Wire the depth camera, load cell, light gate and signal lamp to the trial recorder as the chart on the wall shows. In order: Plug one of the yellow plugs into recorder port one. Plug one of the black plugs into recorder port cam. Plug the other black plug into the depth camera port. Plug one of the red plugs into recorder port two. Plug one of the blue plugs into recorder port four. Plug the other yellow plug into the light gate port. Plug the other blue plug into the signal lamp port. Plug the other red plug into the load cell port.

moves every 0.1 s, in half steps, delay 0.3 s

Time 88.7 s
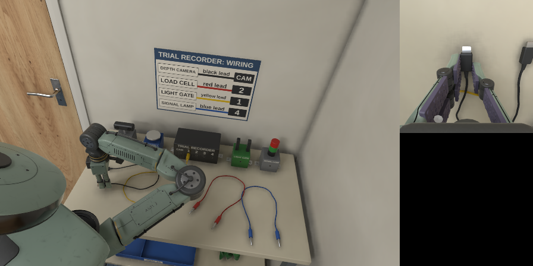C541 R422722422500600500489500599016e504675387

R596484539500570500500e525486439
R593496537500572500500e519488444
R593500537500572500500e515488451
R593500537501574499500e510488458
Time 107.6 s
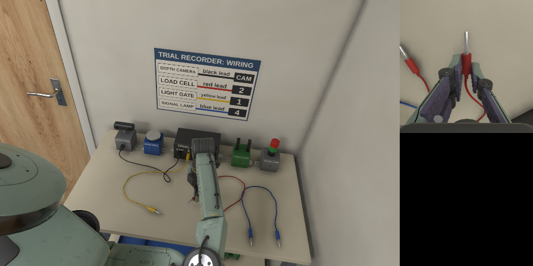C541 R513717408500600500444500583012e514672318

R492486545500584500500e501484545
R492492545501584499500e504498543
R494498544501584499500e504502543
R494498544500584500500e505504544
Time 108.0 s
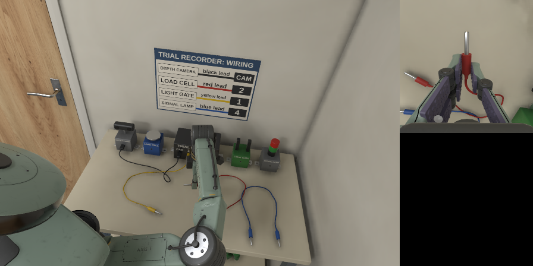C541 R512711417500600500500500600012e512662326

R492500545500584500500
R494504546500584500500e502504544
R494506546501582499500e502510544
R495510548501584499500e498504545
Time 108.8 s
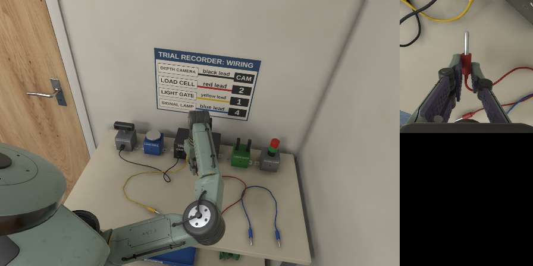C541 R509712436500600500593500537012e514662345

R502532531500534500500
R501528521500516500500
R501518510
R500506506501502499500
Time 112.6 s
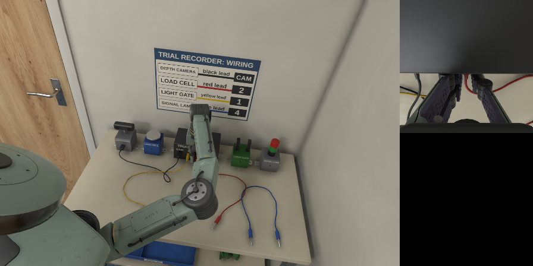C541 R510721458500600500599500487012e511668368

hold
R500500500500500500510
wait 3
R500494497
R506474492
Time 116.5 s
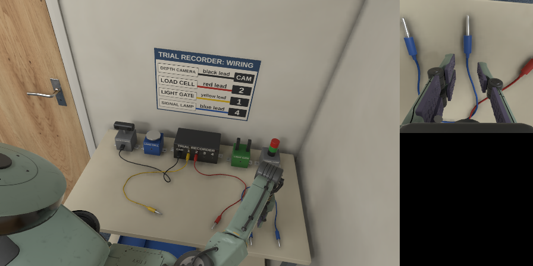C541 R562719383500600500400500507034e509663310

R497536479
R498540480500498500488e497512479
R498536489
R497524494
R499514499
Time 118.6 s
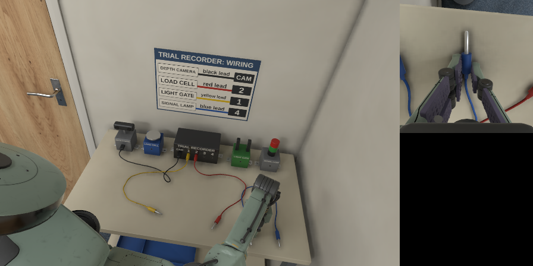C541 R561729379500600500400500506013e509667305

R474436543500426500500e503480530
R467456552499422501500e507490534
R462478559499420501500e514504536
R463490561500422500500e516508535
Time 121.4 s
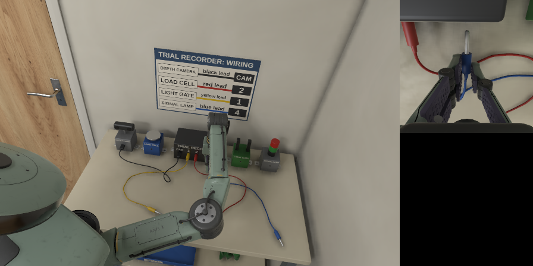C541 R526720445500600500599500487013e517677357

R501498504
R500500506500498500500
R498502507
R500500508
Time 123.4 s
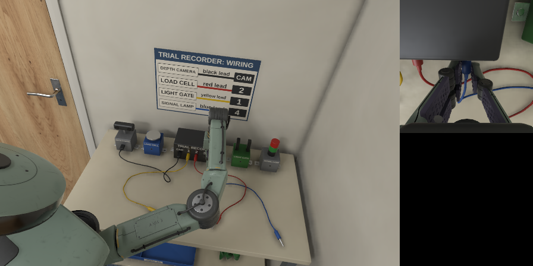C541 R527720452499600499599501488013e514678366

R503500521
R501498513
R500498503
R500500500e500492489
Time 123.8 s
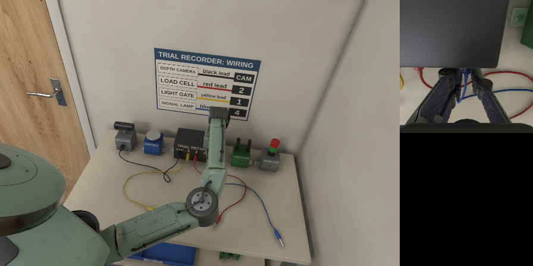C541 R527720454499600499599501488013e514678368

R499500499e500490489
R499498499e500496492
R499498499
hold
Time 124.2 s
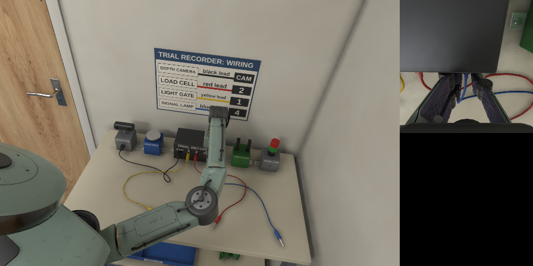C541 R527721455500600500599500488013e514677368

hold
R499498499500500500510
hold
hold
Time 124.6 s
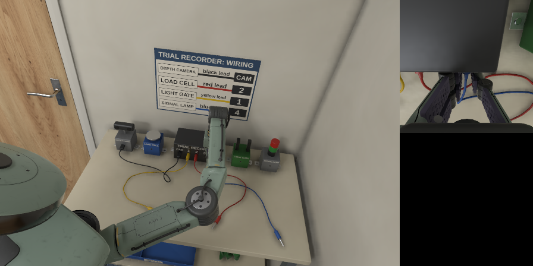C541 R527721455500600500599500487013e514677367

hold
R500492497
R493472493
R477456481500508500510
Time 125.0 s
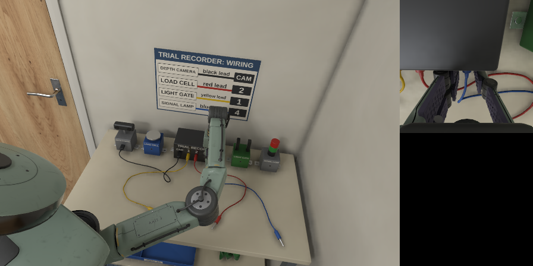C541 R527720455500600500599500487023e514677367

R449456457500528500500
R429468438500546500500e511476435
R419484430500560500500e509474427
R417494430499570501500e506476429
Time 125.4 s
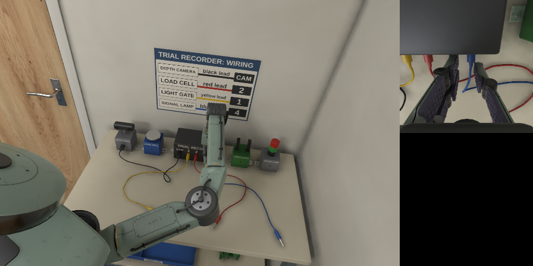C541 R524714452500600500599500483024e514675366

R419500433500574503500e503478438
R423500437500574503500e498476442
R426502437500574503500e494472446
R426502437498578504500e489466447
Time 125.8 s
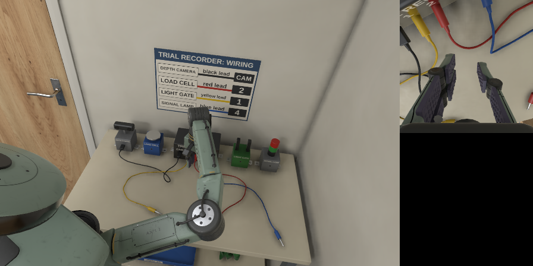C541 R507711438501600501582500443033e515670351

R428500439498578504500e487466450
R426500437500578503500e493488457
R426500437499576501500e496496463
R422502436500574503500e500506467
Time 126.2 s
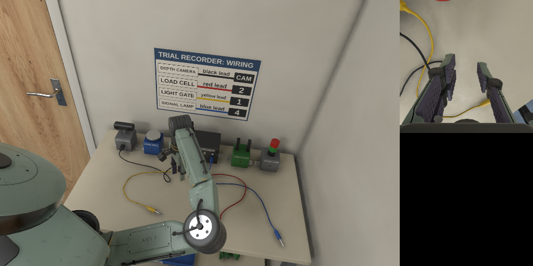C541 R492711425501600501541500409033e514664339

R419504433500570503500e496498466
R421510434500564503500e489484464
R430520442497552503500e484472465
R445528455497536503500e487480477
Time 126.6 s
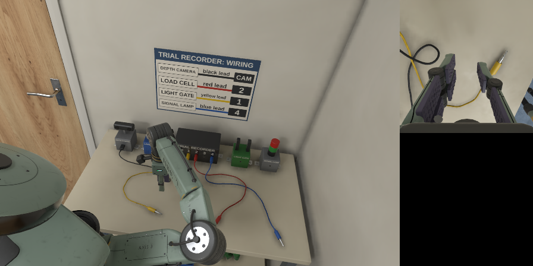C541 R476711412501600501490501401033e513661331

R467534473500520503500
R488528490500508503500
R497516497
hold
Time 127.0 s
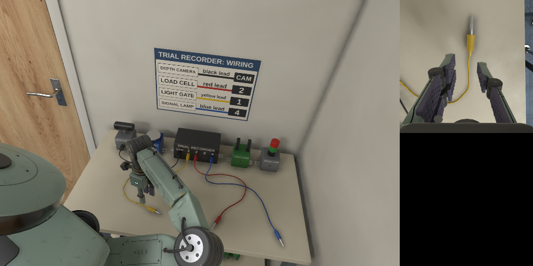C541 R463716402501600500458501409033e510657324

hold
R510510496
R520524492
R523536490
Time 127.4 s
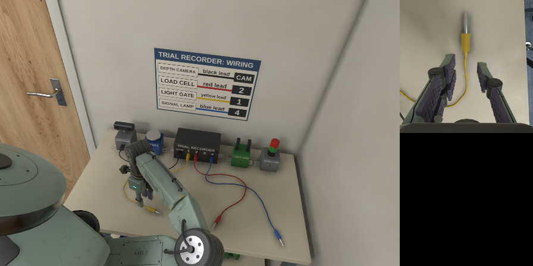C541 R463719401500600500457500410033e510658324

R522540491500500500489
R514536495
R506526497
R500514500
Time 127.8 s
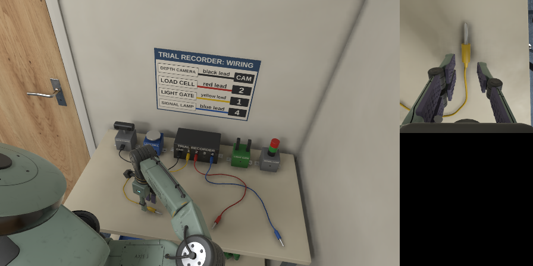C541 R466724399500600500457500410033e511661321

R500504500
R500500500
R500500500501500499478
hold
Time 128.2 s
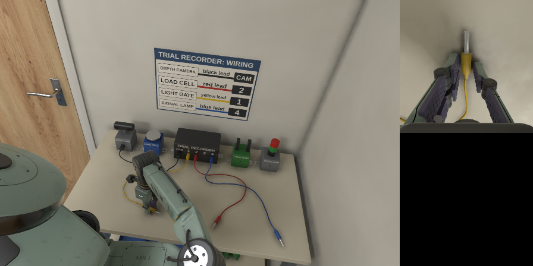C541 R468729399500600500457500410022e512664320

hold
hold
hold
hold
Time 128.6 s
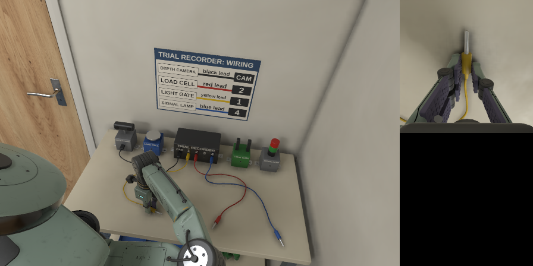C541 R468729399500600501457501410014e512664320

hold
hold
hold
hold
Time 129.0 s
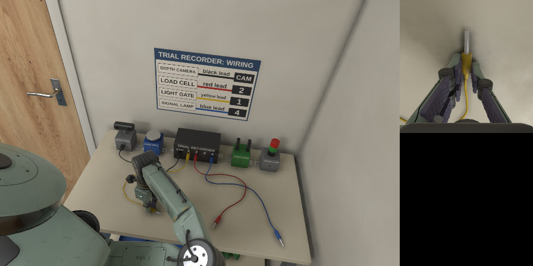C541 R468729399500600501457501410013e512664320

R500476500499496501500
R506448503499492501500
R526422511499478499500
R552414521499464499500
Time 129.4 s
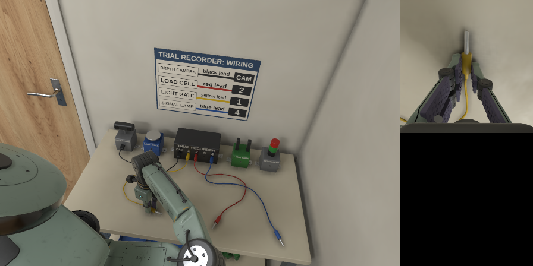C541 R468728399500600501457501410012e512664320

R579434533500452500500e509516510
R599464540500444500500e516532518
R611486544499438499500e522544526
R609498544499436499500e513524526
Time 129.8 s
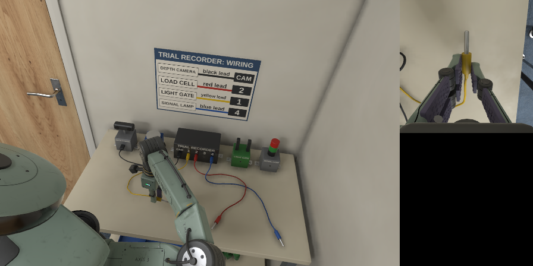C541 R475713402500600500474500403012e512663320

R609502544500432497500e506506524
R607500543502432496500e505504526
R609502544503428497500e503496530
R609502544501430499500e503498536
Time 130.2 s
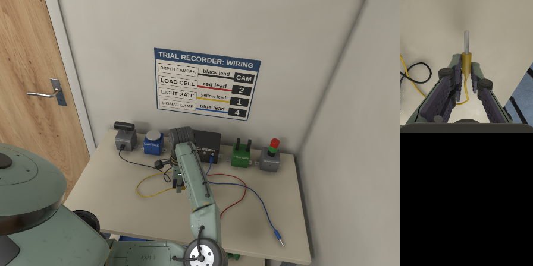C541 R496710410498600499518500402012e515670324

R609500544500430497500e507508546
R609500544500430497500e508518553
R610502546502432496500e506516560
R610504546502436496500e503514565
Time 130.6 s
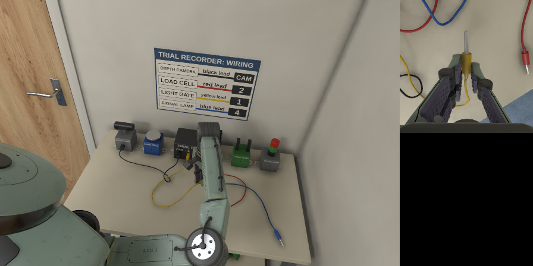C541 R518710419498600500562501422012e516670330

R611510550500440497500e498512578
R605518553500446497500e492510583
R586532552502456496500
R562544549502468496500
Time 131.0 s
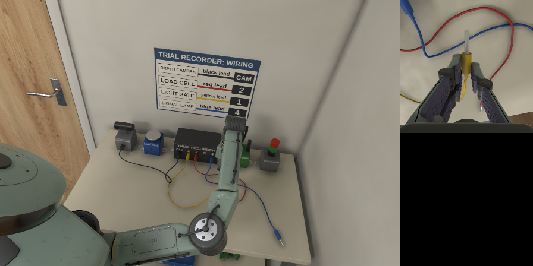C541 R541710428498600500591501459012e517673343

R534546537502482496500
R515536525500492497500
R505520512
hold
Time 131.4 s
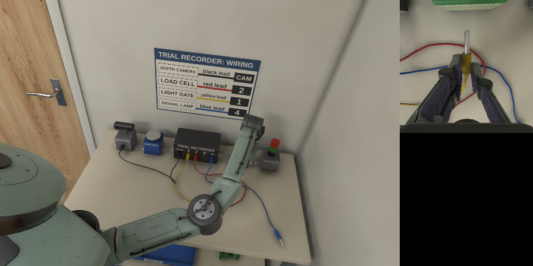C541 R556717438499600500599501485012e516677360

hold
hold
R500500503
R500500506501498499500
R500500508
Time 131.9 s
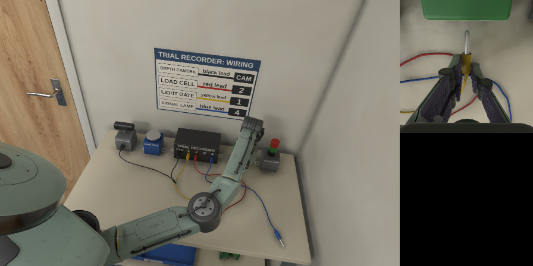C541 R557721441500600500599500487012e515679363

R501500507
R501500507
R501500507
R501500510
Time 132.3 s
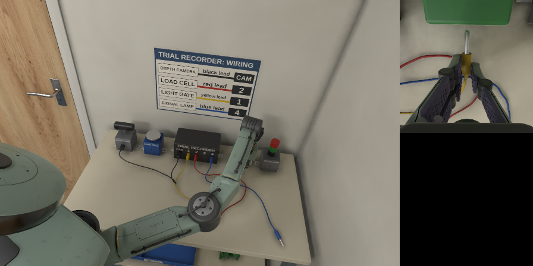C541 R557720442500600501599500488012e515679364

R501500513
R501500513
R502498511
R502498511
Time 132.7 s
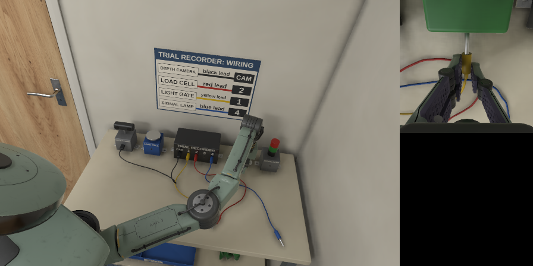C541 R558721444500600500599500488012e515679366

R501498513
R501500510
R501498513
R501500516
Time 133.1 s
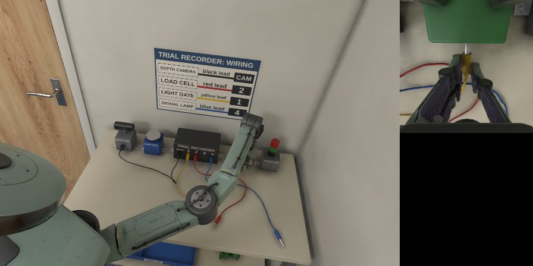C541 R558721446500600500599500488012e513679370

R502500517
R502500514
R502500517
R502500520
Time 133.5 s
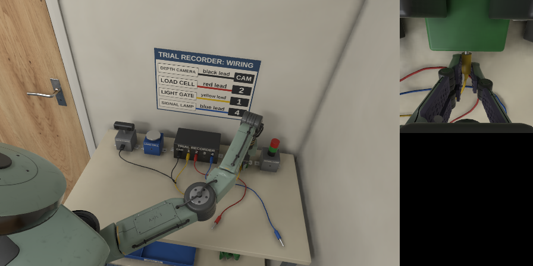C541 R558721448500600500599500488012e512679373

R502500523
R502500526
R503500527
hold
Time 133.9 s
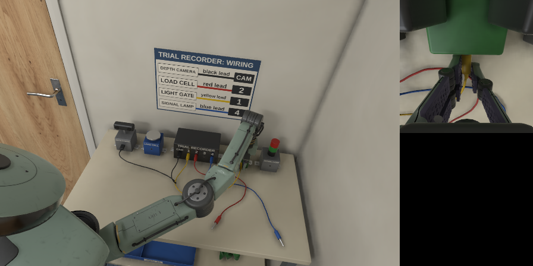C541 R559720448499600499599501488012e511679376

R501500507
R500500503
R500500500
hold
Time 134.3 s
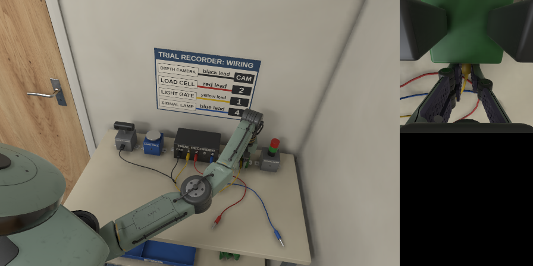C541 R559721451500600499599500488012e509679379

hold
R499498501500500500510
hold
hold
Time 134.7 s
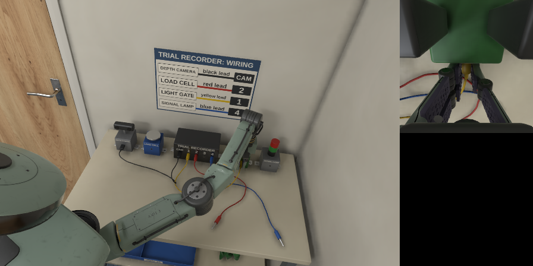C541 R559721451500600500599500488012e510679377

hold
R501500499
R499484499
R496464496
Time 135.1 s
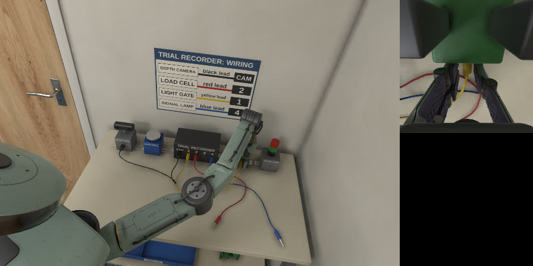C541 R559720451500600500599500488023e510679377

R474444486e504468472
R448438469500500500510e517464436
R425452454e527476408
R412476448e527492402
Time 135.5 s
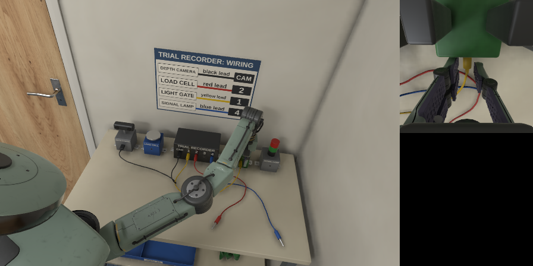C541 R558716450500600500599500488023e510677377

R413492450e521496413
R425498457e509480430
R446500468e502478452
R460500477e500486467
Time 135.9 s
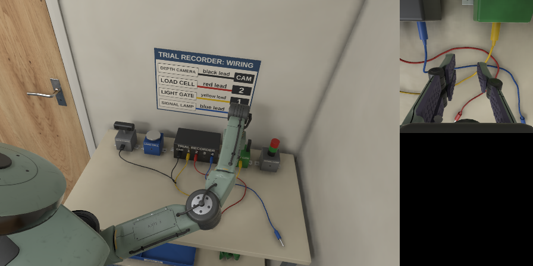C541 R542708442502600501599498488033e514672361

R478502488e501498483
hold
R497500500
hold
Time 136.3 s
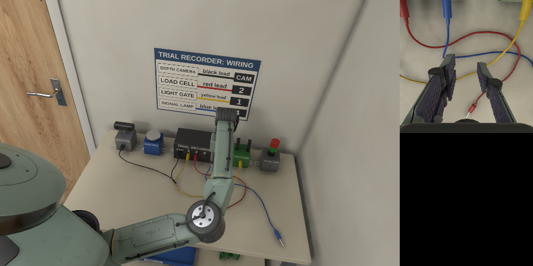C541 R532707435501600500599499488033e515669350

R500500500
hold
B501499499
B504493495
B510485488
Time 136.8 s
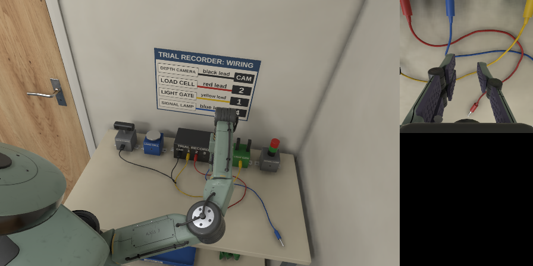C541 R531707435500600500599500488033e516669349

B515475480
B520468474
B522463470
B523462470
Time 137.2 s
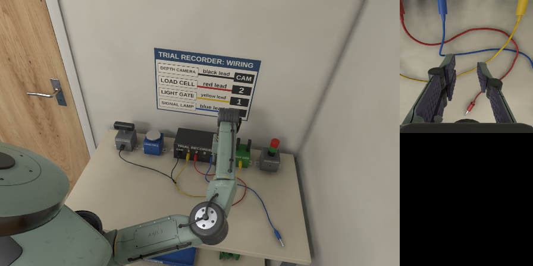C541 R536707433501600500599499486033e519669348

B522462470
B520466473
B517472478
B513480484
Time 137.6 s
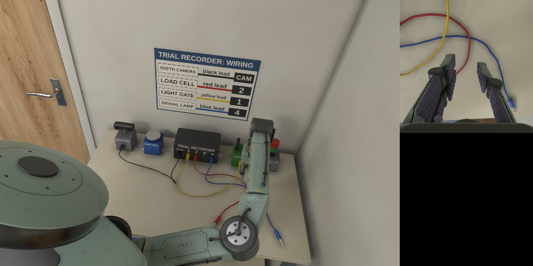C541 R564707421500600500598500478033e540669337

B507490491
hold
hold
hold
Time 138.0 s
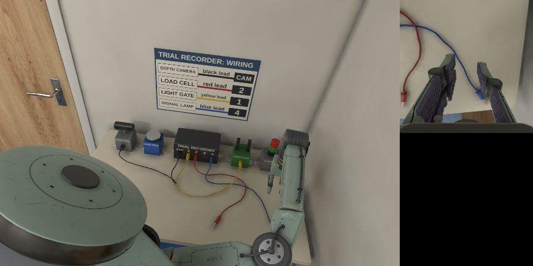C541 R587707409500600500596500472033e557669327

hold
hold
hold
R498502491500514500500
